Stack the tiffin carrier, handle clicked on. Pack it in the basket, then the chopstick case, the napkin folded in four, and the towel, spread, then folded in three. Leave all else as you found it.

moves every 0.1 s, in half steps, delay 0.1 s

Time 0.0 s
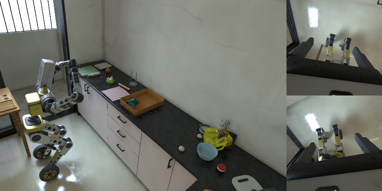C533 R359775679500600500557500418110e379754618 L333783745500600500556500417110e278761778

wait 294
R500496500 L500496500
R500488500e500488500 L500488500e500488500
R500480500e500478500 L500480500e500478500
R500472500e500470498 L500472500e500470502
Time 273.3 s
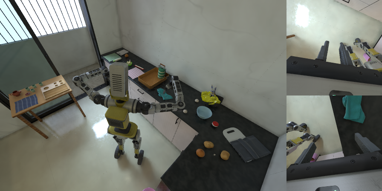C546 R568733511482597519575500567110e582702432 L401734539511599513577500437030e339685486

B544503556
R498500502 B549503561
L498500502500498500500 B554503566
B557503571
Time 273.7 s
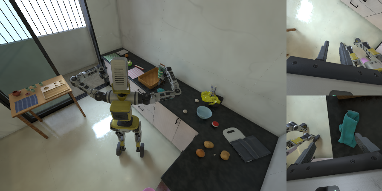C546 R552733552479597516561500579110e581701477 L382734549508598515588500452030e332685485

R498500502 B560504575
L498502500 B562505578
L498502500 B564505580
B566505581
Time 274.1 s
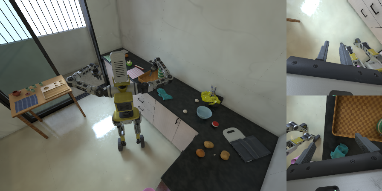C546 R525733593476597511544500590110e572701519 L360734556505598517596500472030e325685483

B567505582
B566505582
B565505581
B564505580
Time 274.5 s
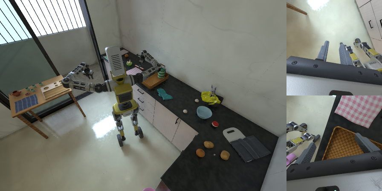C546 R477733640474597504517500599110e538701587 L328734558500599517600500499030e314685478

B562504577
B559504574
B556504570
B553503565
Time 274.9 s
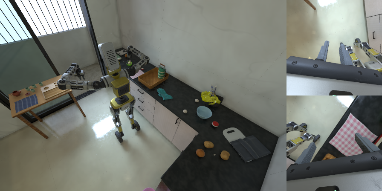C546 R429733666474597498494500600110e501701629 L303734553496599517598500522030e307685472

B549502560
B543502554
B538502547
R502498498 B533501540
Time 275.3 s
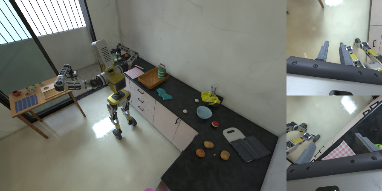C546 R391733679475597494478500597110e468701653 L286734546494599516592500538030e303685466

L502500500 B527501534
R504500501 B520501526
L502498500 B514500518
R504498499 L502498500500502500500 B508500510
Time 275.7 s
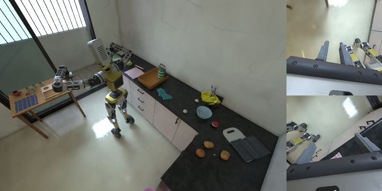C546 R373733682476597492470500595110e453701662 L278734541492599515589500545030e302685464

hold
hold
hold
hold
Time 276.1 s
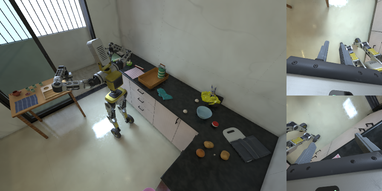C546 R371733682475597492469500595110e449702664 L277734541492599515589500545030e302685463

hold
B502500498
B507500490
B516500478
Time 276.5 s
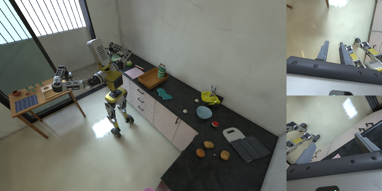C546 R371733683475597492470500595110e449702664 L277734542492599515589500545030e301685464

R499502504 B525499465
R499502504 L497502506 B533499454
B540498444
B545497436
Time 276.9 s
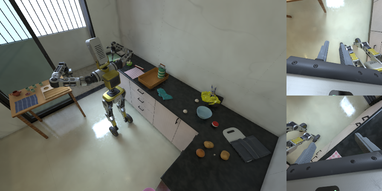C546 R378733693474597495481500598110e453702665 L269734564494599516594500534030e286685480

R500502502 B549497430
R502502502 B552497427
L502500502 B554496425
B553496424
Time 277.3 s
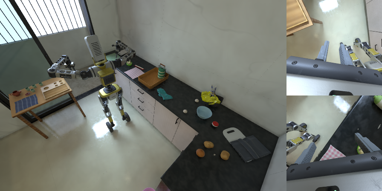C546 R398733711474597501505500600110e465702666 L260734613498599517599500510030e254684532

B551496426
R502500498 B548497431
B544497438
B538498446
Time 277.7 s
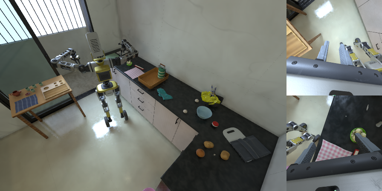C546 R418733723475597507526500597110e474702664 L262734656502599517599500489030e240684578

R500500500 L500498498 B532499456
L499498496 B524499467
B515500478
R498498498 B506500490
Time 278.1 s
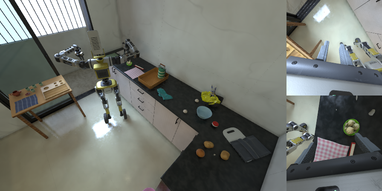C546 R429733727476597509536500593110e478702663 L267734678504599516598500478030e236685602

R498498498 B501500490
L499500496 B500500478
L502500500 B501500460
R504502501 B502500446
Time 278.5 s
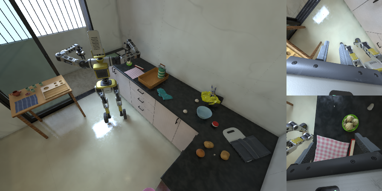C546 R437733723476597511543500590110e482702655 L272734684505599516596500472030e237685611

B502500438
B502500435
L500500500 B502500437
B502500445
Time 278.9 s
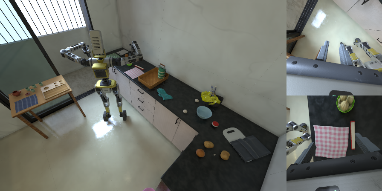C546 R457733709479597515557500582110e489702638 L288734699508599515590500456030e240685630

B502500458
L498500500 B501500475
B500500491
R496498501 L496500497
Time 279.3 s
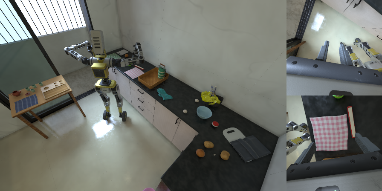C546 R469733699480596517566500575110e493702622 L300734707509599514585500447030e246685647

hold
R500500502
hold
hold
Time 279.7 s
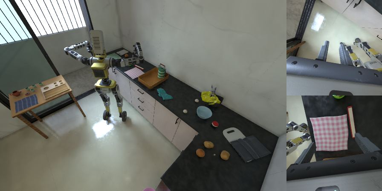C546 R469733700480597517566500575110e493702622 L299734707509599514585500447030e245685646

hold
R507518509500500500460
R513538520500500500460
R522560533500498500460
R527576542500498500477
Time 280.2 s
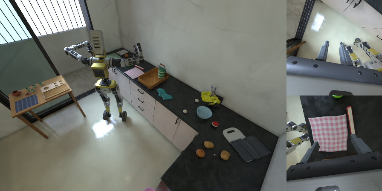C546 R470737702480597517566500575073e493702623 L299734707509599514585500447030e245685646

R530588546
R534592549
R534592549502498498500
R532592549
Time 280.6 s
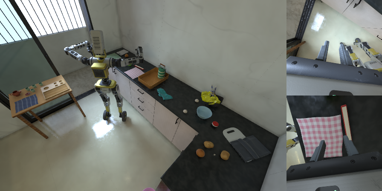C546 R476755711480597516565501576050e491706630 L299734707509599514585500447030e245685646

R530586544e479520550
R529576540500498500500
R522556533
R513540522
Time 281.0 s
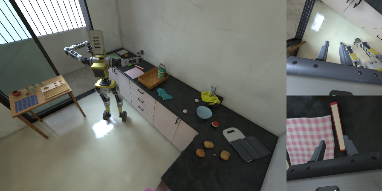C546 R483774721480597516564501577050e486711641 L299734707509599514585500447030e245685646

R507518511
hold
hold
hold
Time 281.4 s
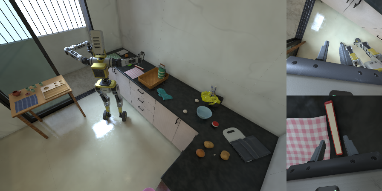C546 R485779724480597516563500577050e484714645 L299734707509599514585500447030e245685646

R502500500
R497512504500500500503
R491530507
R487546510500502498495
R486554512
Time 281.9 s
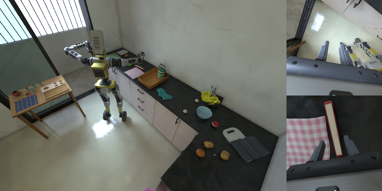C546 R484784725480597516563500577053e482716646 L299734707509599514585500447030e245685646

R488554511
R493546507502500500500
R498540502
R500538500
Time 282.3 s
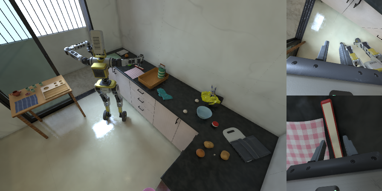C546 R482793727480597517564500577048e480720649 L299734707509599514585500447030e245685646

R500528500
R500512500
R500502500
hold
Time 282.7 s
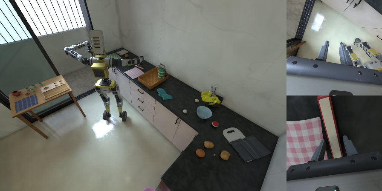C546 R482799727480597517564499577048e478723650 L299734707509599514585500447030e245685646

hold
R500500500500500500460
R500500500500500500460
R500500500500500500464
hold
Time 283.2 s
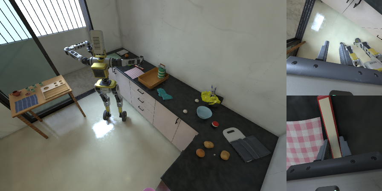C546 R482799727481597517564499577029e478723650 L299734707509599514585500447030e245685646

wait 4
R500486500
R500462500
R500432500
R500408500e520454485
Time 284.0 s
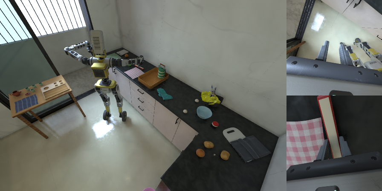C546 R482796727481597517564499577029e479722649 L299734707509599514585500447030e245685646

R504394497500506500500e523448481
R512390489500518502500
R530414472498536502500
R555456449498554500500
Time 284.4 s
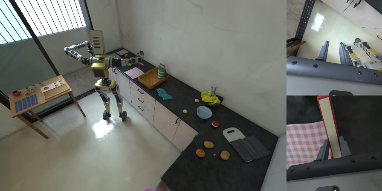C546 R483774726482597519569499573029e484712644 L299734707509599514585500447030e245685646

R574488429500564500500
R586500419500566500500
R588500415500566500500
R588500413500564500500
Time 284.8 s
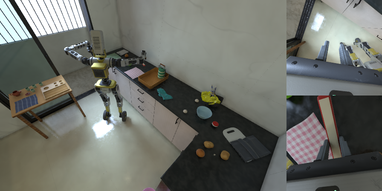C546 R498768712492597524594499535029e492709627 L299734707509599514585500447030e245685646

R589500411500562500500
R589500411500560500500
R589502411500562500500
R587506411500564500500
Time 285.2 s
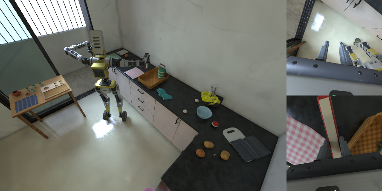C546 R517768692504597526599499488029e495706609 L299734707509599514585500447030e245685646

R584514414498566500500
R577524422498566500500
R561530437500558500500
R540530459500544498500
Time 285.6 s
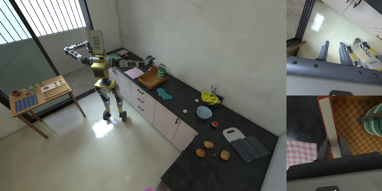C546 R535771674515597520582499442029e495704599 L299734707509599514585500447030e245685646

R521520479500526498500
R507510491500512500500
R502502498
hold
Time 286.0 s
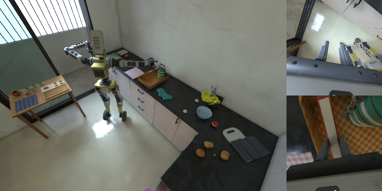C546 R541776668520597517566499425029e494704598 L299734707509599514585500447030e245685646

hold
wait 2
R498498502
hold
hold
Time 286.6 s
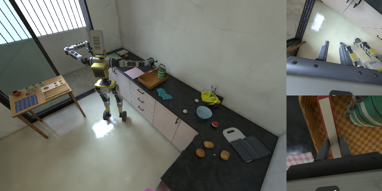C546 R541776668520597517567499425029e494704598 L299734707509599514585500447030e245685646

hold
R500526498
R500554498
R500570500
R500574500
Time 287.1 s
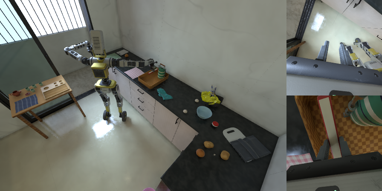C546 R541781668520597517566499425029e495705600 L299734707509599514585500447030e245685646

R498562498
R500546498
R500534500
R500524500
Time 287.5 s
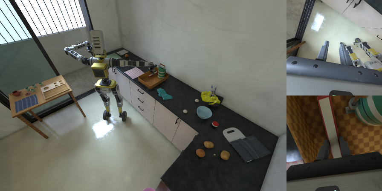C546 R541796667520597517566499425029e495708606 L299734707509599514585500447030e245685646

R500514500
R500504500
hold
hold
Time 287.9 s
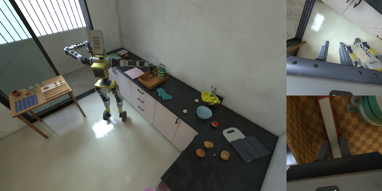C546 R541798668520597517566499425029e495709607 L299734707509599514585500447030e245685646

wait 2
R500500500500500500515 L516500502500512502500
L534500504497526504500
L552500507497542506500
R500496500 L563500508497554508500
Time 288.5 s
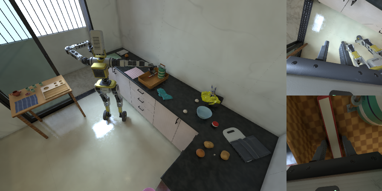C546 R541798668520597517566499425044e495709607 L304734707509599512577501436030e247683649

R500476500 L571498510497560510500
R500450500 L575498510495562509500e559472558
R500424500 L577500510495564509500e563474555
R496406501500498500500 L575500510495564507500e566482553
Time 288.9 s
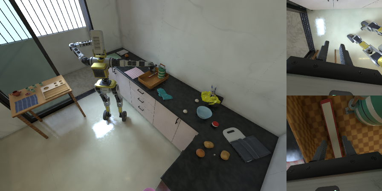C546 R541791668520597517566499425044e495707604 L320734710506600505540502408030e258678661

R475400507498486500500 L569500509497558508500
R448404515496474499500 L563498510497552508500
R416426525494460499500 L547500508497540506500
R393452534492448499500 L531500506500528502500
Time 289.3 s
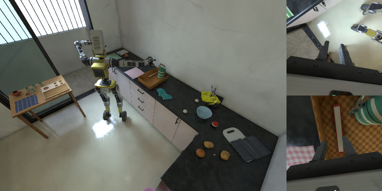C546 R533770670518597518576498435044e494703596 L335733712501600500499500400030e272675672

R382464537492442499500 L514500502500514500500
R380468536492442499500 L504500501500504500500
R380470536490442499500
R378470536490440499500
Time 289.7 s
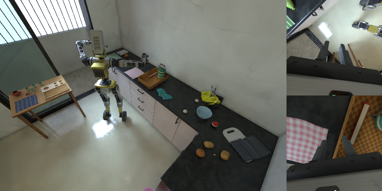C546 R508761677512597518596493472044e494702595 L338734712500600500489500401030e276675674

R378470536492440499500
R380468536492442499500
R382468535492444499500
R382470535492442499500
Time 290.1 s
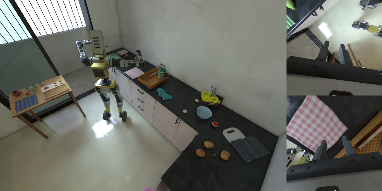C546 R482754685507598516598491516044e495704604 L338734712500600500489500401030e276675674

R382468535492442499500e492512590
R382468535490444499500e485506599
R383468533492444499500e476500602 L500500500
R385468533492442499500e466498604
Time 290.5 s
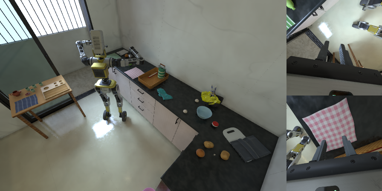C546 R456747693502599512582492557044e493707623 L338734712500600500490500401030e276675674

R385468533492442499500e453496609
R383468533492444499500e445490608
R383468533492444499500e432484600
R387468533492444499500e427468591
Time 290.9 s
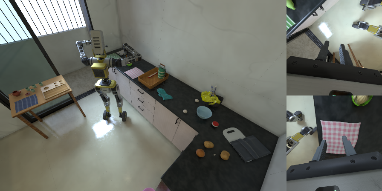C546 R431740700499600506550495587044e483706646 L338733712500600500489500401030e276675674

R399472531494450499500e430454573
R414474525496458499500e436456556
R439482516496470499500e451470538
R462490511498480500500e467486524
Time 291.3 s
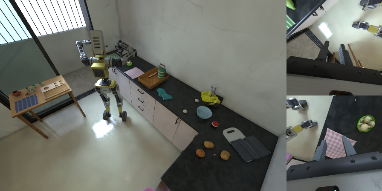C546 R410734706499600500516500599044e468697663 L338733712500600500489500401030e276675674

R483496506e484500512
Re496500503
R500500500
R500500500500500500500
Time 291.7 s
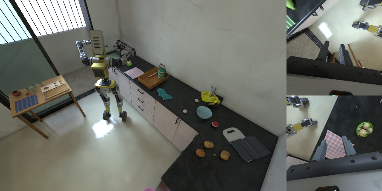C546 R406733707500600500510500599044e464696666 L338734712500600500489500401030e276676674

hold
B501500494
B502500484
B503500472
R504500501 L502500500 B504500461
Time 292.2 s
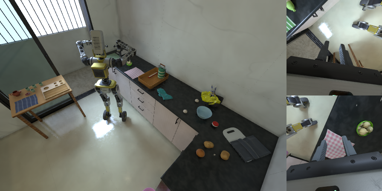C546 R408733706500600500512500599044e465696665 L340733713500600500487500401030e278676676

L502500500 B506500451
B507500442
L502500500 B507499435
L502500500 B508499430
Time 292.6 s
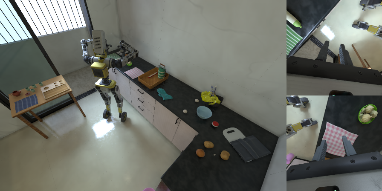C546 R424733701500600500526500596044e474696652 L357733718500600500473500404030e290676690

R502500498 L502500498 B509499425
B509500423
B509500422
B509499424
